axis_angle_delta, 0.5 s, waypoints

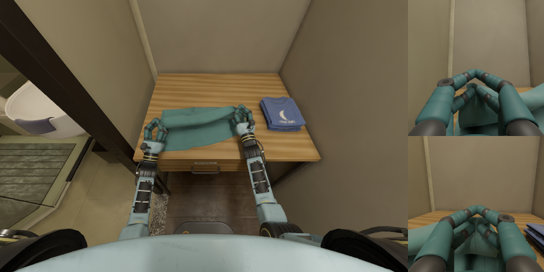R 624 -169 282, 97 15 20, 16 -99 0, 0, tips 19 -3 130, 19 6 132, -19 9 128, -19 -8 129. L 538 203 286, 89 -14 44, -16 -99 0, 0, tips 19 3 131, 19 -6 132, -19 -8 128, -19 8 128. Base. Head 0 55. Camera 125 0 779, 57 0 -82, 0 -100 0

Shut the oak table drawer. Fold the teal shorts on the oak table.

right position: -0.4 0.0 0.0; gripper: 4.4; thumb: 0.0 -2.8 0.1; index: 0.0 2.7 -0.2; middle: 0.0 2.6 0.3; ring: 0.0 -2.7 0.2
left position: -0.5 0.0 0.0; rotation: 0.15 0.88 0.45 0.9; gripper: 4.4; thumb: 0.0 2.8 0.1; index: 0.0 -2.7 -0.1; middle: 0.0 -2.7 0.3; ring: 0.0 2.7 0.3
base: 0.0 0.0 0.0
